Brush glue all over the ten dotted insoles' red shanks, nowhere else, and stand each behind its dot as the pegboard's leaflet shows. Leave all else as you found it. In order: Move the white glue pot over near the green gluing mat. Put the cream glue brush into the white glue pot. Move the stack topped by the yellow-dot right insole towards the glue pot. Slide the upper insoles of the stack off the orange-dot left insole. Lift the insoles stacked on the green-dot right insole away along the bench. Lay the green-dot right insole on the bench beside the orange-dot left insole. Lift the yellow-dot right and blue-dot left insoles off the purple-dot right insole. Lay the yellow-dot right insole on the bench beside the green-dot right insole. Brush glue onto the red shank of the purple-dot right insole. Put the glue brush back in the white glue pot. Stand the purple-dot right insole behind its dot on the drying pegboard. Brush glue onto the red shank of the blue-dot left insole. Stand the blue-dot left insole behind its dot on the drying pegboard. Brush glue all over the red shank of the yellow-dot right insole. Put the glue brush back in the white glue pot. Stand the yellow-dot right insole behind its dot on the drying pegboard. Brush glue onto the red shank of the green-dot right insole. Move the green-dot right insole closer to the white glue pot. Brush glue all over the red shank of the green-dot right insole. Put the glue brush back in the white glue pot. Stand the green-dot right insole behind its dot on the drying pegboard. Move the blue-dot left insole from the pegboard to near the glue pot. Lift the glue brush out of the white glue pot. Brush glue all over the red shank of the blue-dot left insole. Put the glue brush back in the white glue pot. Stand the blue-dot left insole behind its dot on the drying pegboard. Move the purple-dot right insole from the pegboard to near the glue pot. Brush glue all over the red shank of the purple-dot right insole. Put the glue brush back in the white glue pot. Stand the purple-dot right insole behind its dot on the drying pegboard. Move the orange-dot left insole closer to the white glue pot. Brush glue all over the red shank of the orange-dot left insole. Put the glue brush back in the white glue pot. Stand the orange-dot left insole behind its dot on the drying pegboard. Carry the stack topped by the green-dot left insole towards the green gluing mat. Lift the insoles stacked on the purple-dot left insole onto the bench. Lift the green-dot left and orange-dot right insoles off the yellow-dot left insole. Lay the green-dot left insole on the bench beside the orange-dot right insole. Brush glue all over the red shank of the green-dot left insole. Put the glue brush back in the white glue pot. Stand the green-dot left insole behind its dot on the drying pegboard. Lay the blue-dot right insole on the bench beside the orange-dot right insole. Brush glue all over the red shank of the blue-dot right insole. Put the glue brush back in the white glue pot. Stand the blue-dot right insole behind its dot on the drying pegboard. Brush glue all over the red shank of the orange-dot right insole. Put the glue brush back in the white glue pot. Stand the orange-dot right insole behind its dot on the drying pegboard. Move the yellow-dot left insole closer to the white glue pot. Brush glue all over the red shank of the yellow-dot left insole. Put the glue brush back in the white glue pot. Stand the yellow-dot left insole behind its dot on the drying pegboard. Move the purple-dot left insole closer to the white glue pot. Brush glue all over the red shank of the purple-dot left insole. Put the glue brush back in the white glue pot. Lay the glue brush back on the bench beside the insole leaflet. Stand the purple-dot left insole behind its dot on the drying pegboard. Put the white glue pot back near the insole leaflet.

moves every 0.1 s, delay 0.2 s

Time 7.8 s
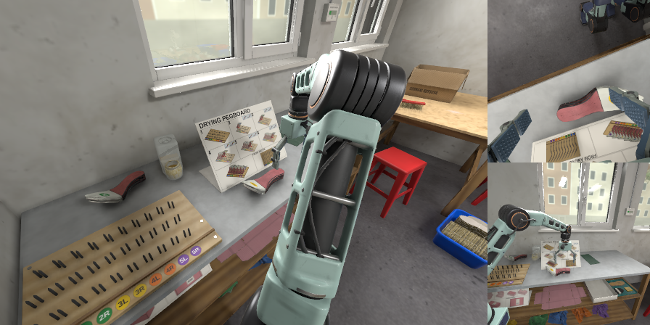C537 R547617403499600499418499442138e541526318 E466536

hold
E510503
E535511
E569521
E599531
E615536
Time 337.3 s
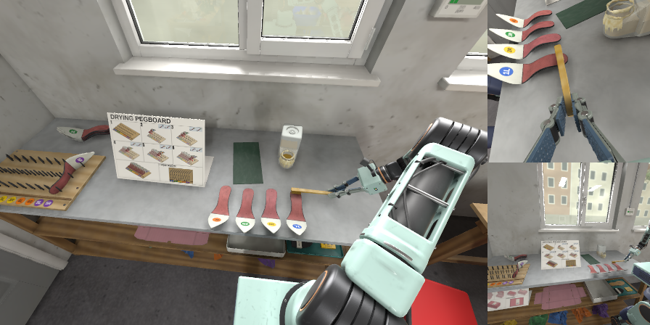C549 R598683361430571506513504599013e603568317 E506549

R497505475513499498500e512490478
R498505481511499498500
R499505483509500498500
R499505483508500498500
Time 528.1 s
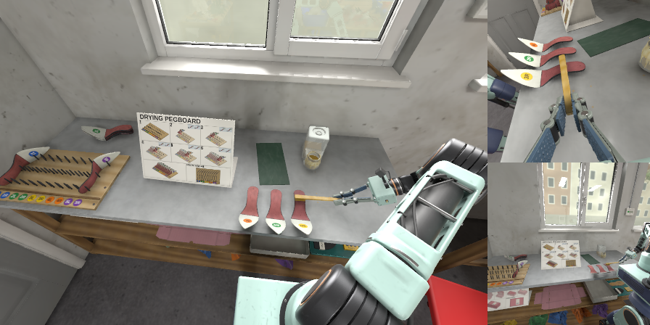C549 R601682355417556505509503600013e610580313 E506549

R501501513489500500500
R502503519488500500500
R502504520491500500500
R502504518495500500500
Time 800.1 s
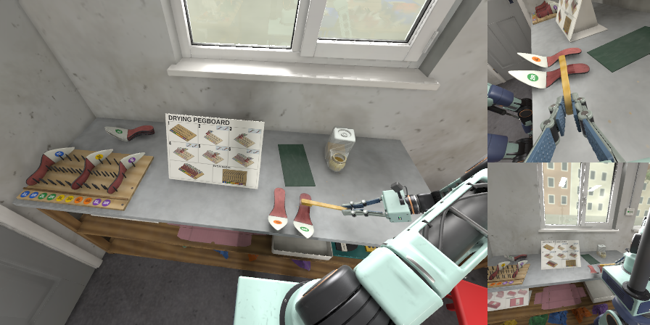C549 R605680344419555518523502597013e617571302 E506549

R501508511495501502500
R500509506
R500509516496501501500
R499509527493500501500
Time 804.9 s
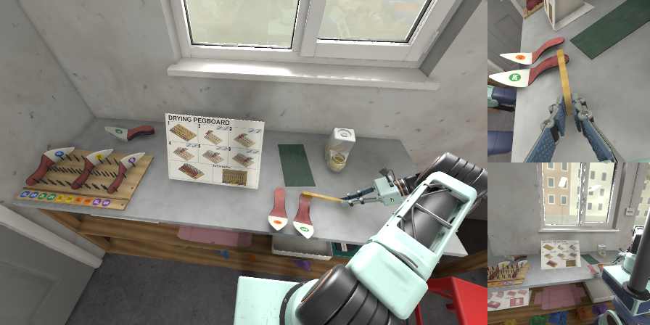C549 R608687357421561506523521595013e612586312 E506549

R534500490
R529500491
R505501498
R479500506499500499500
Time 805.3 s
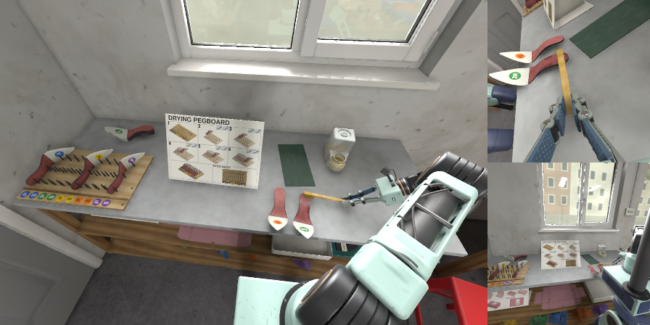C549 R613687356422562505523521595013e613589311 E506549

R466499510
R471499509
R496500502
R521500494500500500500
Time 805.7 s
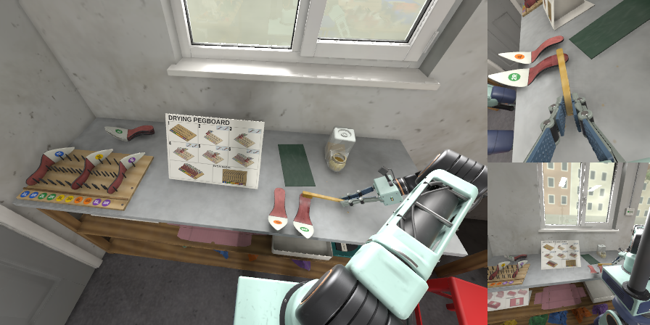C549 R608687357422562505523522595013e612585312 E506549

R533500490500500500500
R529500491500500499500
R505500498
R479500506
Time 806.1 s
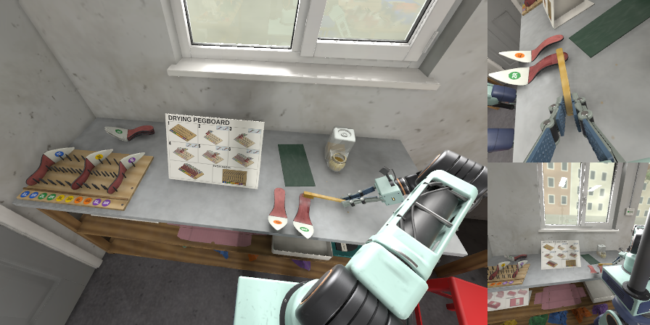C549 R613687356422563505523522595013e613588311 E506549

R467500511500499499500
R471500509
R490496499501500500500
R508491487503500499500
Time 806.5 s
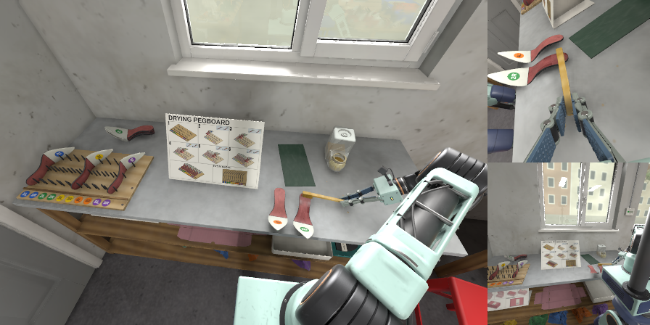C549 R610687357423563505523521595013e611584313 E506549

R506491472510500497500
R493493462517500496500
R490495468515500497500e506465474
R496497486
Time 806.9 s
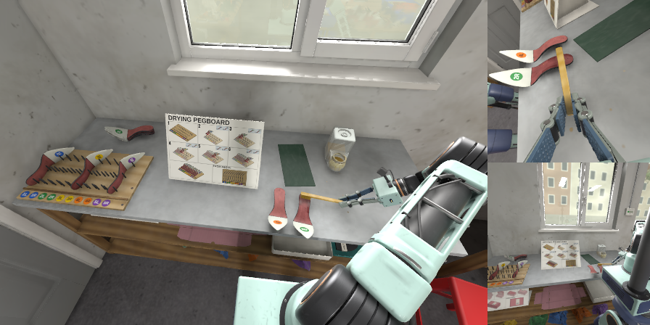C549 R607685352425565509523514596013e612574309 E506549

R499500498
R500501501499499500500
R500500500
hold
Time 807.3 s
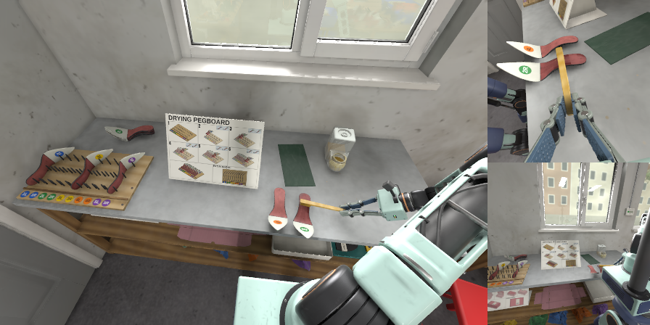C549 R604683344426565518524500597013e613565302 E506549

R503502509494500502500
R508505524485499504500
R508506526484498504500
R503506515491498502500
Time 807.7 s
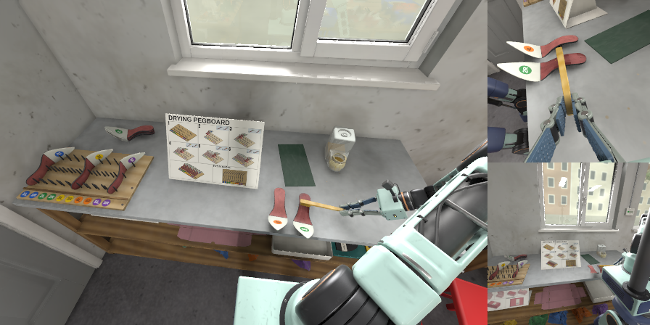C549 R605683346426565515524504597013e613567305 E506549

R502504509497500500500
R504504513498501499500
R505504517
R504504517
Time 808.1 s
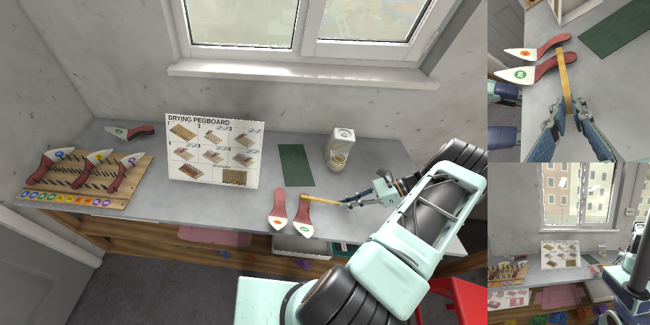C549 R607685353423564503520520596013e610579313 E506549

R504504516501500499500
R504504516503500498500
R502499507
R498492491
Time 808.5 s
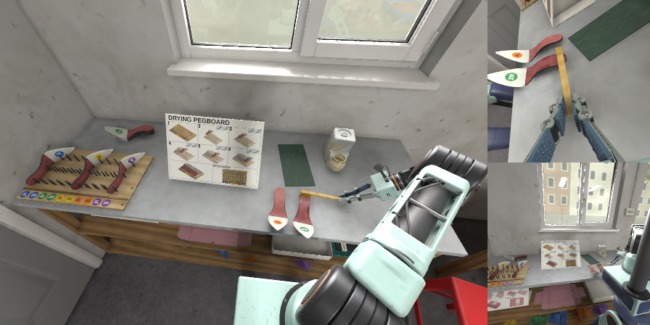C549 R609687361424565502521521596013e609586315 E506549

R494490477
R492493467
R493498475
R498502493
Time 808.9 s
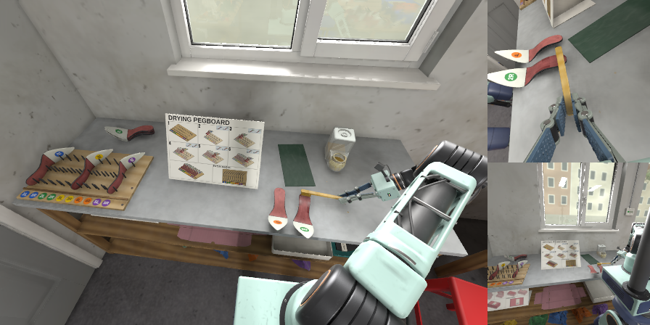C549 R608685358425566504522518596013e610580314 E506549

R502504508498499500500
R504504515497499500500
R505504517
R504504517499500499500
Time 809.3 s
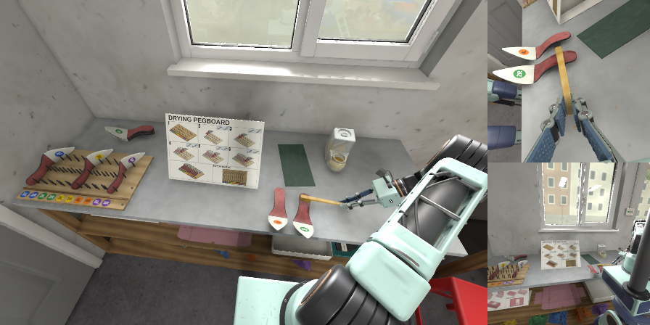C549 R607685353425566503521519596013e610577312 E506549

R504504517501501499500
R504504516503501499500
R502499506502500499500
R498492492
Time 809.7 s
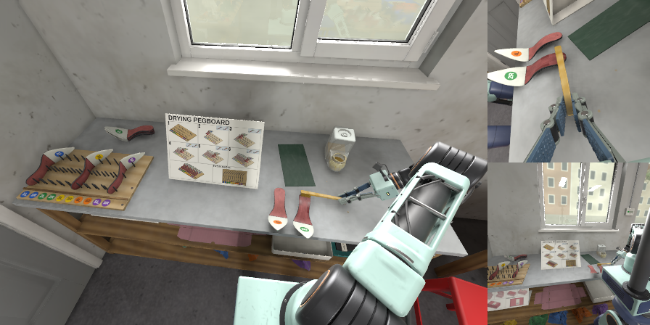C549 R609687361426567502521521596013e609585315 E506549

R494490477
R492493467
R494498475
R498502494
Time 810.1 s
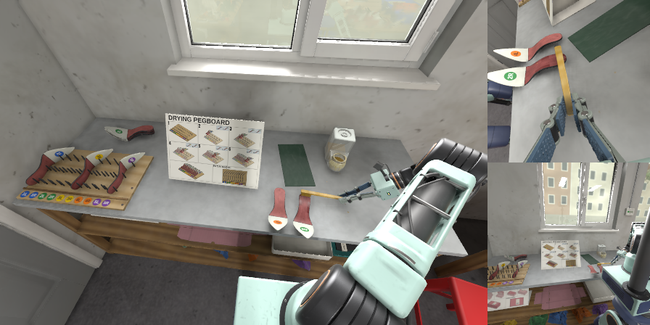C549 R608685358426568503521519596013e609579314 E506549

R502505509498499500500
R504505515497499500500
R504504517
R504503517
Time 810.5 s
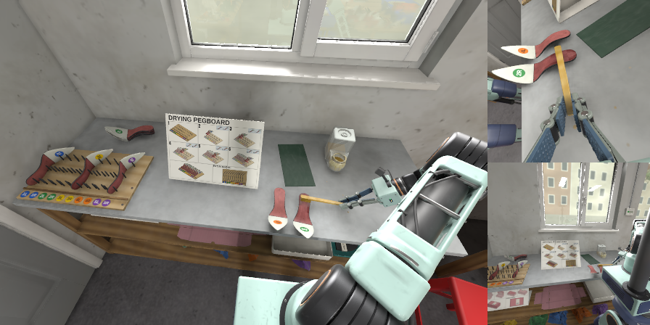C549 R607685353426568502521520596013e609576313 E506549

R504503516501501499500
R504504516502501498500
R502500507
R498493492
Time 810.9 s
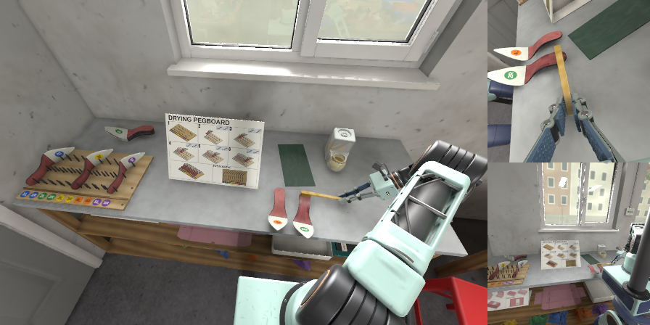C549 R609687360427568500520522595013e608583316 E506549

R495490477501500500500
R491492467
R493497475
R498502493
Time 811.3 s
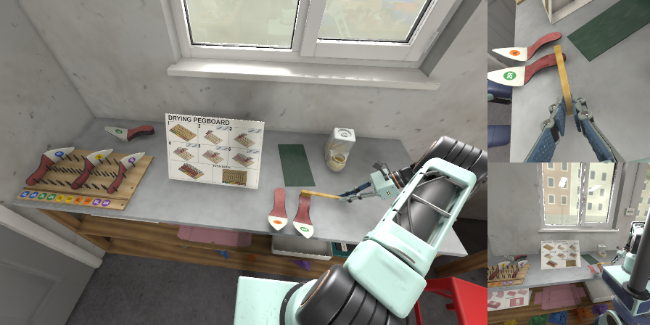C549 R608685358428569503522519596013e608578314 E506549

R502505508498499500500
R504505515497499500500
R505504517498500499500
R505504517
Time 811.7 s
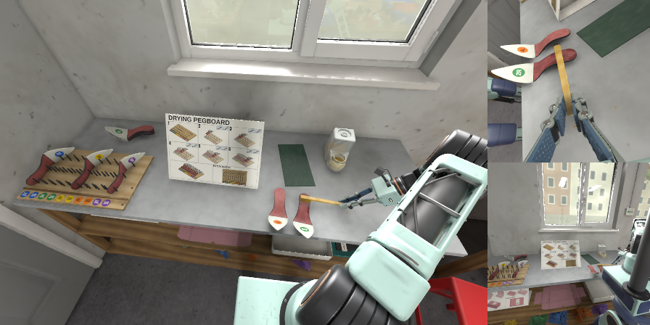C549 R607685352428569502521519596013e608575313 E506549

R504503516501500499500
R504504516503500499500
R501500507
R498492492
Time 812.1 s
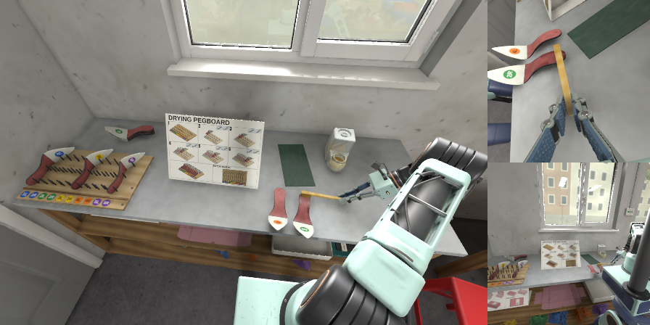C549 R609687361428570500521521596013e607582316 E506549

R495489477
R492493467
R493498475
R498502494499499500500
